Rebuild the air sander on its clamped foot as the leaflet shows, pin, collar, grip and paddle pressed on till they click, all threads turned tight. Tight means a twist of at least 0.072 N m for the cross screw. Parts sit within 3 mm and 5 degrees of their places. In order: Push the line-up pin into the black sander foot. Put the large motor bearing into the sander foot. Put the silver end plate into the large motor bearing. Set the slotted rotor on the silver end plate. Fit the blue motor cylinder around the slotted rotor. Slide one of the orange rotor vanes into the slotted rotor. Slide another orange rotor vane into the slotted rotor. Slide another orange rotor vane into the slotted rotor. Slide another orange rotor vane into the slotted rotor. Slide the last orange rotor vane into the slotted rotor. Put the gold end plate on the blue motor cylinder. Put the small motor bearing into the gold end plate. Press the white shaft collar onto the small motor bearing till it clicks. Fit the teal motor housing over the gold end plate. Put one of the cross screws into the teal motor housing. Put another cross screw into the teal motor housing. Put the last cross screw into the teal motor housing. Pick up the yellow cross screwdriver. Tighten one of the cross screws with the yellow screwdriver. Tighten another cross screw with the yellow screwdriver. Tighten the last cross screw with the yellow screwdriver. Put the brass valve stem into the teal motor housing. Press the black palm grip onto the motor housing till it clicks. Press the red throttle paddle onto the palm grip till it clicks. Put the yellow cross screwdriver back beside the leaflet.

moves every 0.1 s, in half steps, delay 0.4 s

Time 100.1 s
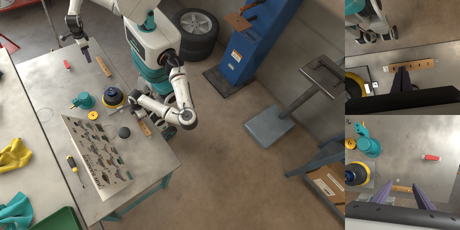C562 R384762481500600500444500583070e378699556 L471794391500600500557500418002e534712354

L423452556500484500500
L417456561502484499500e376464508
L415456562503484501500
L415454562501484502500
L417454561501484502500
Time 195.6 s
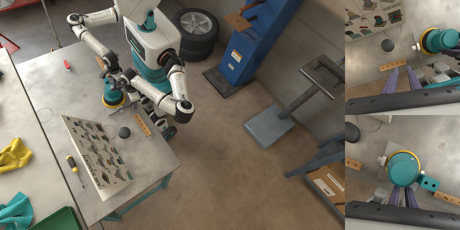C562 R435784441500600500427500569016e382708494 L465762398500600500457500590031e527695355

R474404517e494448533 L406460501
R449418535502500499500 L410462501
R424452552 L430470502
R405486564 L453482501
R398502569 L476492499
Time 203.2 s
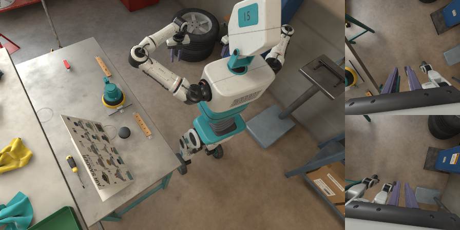C562 R616772511500600500581500558016e690709500 L527749473500600500597500525031e476685418

B426503444
B427503444
B427504445
B428504446
B430504446
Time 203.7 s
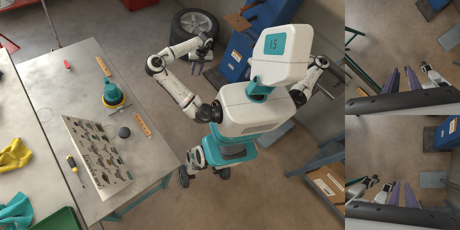C562 R653772466500600500592500539016e723709439 L557749449500600500600500503031e496685405

B431503447
B432503448
B434503450
B436503452
B439503453
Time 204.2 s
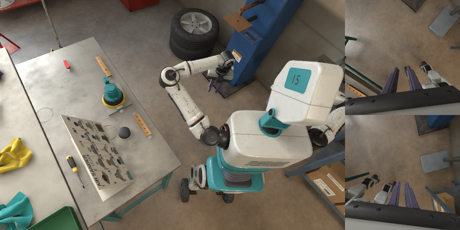C562 R678772415500600500598500519016e740709374 L581749418500600500598500482031e512685389

B441502455
B443502457
B446502459
B449502460
R499500503 B452502463
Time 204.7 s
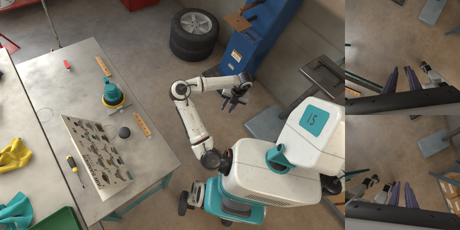C562 R691772366500600500600500499016e744709313 L596749388500600500593500463031e523685372

B455501466
L498500501 B458501468
B461501471
B465501474
B469501476
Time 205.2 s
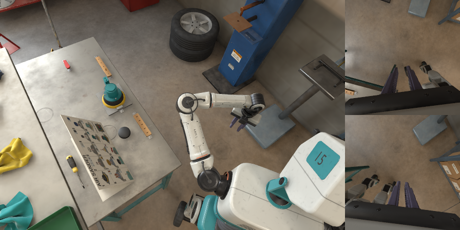C562 R695772324500600500599500484016e739709264 L604749361500600500586500449031e529685357

B473500479
B476500482
R499500503 B480500485
L498500501 B484500487
B488500491
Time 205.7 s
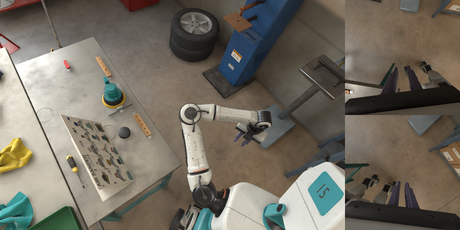C562 R693772295500600500596500473016e731709231 L607749341500600500580500440031e532685345

B492500494
B496500497
B495500503
B485500515
R499500498 B470499530
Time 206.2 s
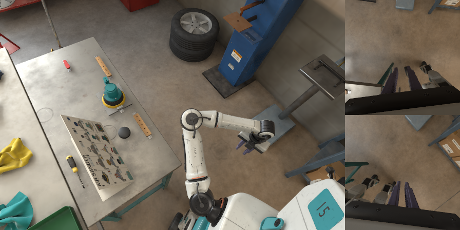C562 R691772281500600500595500468016e725709214 L608749331500600500577500436031e533685340

B457499542
R495498498 L494498496 B448498551
L497500499 B443497556
R500500500 B442497557
B446497554
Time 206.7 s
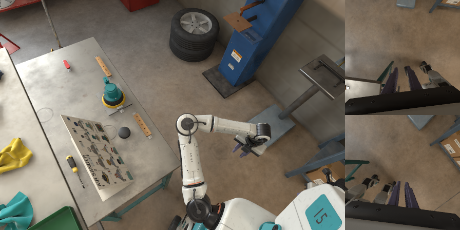C562 R685772279500600499596500472016e722709214 L600750326500600500579500439031e525685331

B453498547
B464499536
B478499522
B493499510
R505502502 L506502504 B505500507
